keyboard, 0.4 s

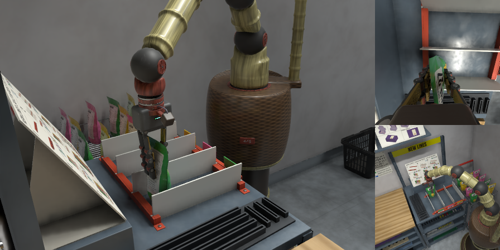R -98 481 822, 0 100 0, 81 0 58, 28. Base. Camera 600, -1 40 92, 100 3 0

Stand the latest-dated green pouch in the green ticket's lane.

> f19 x1
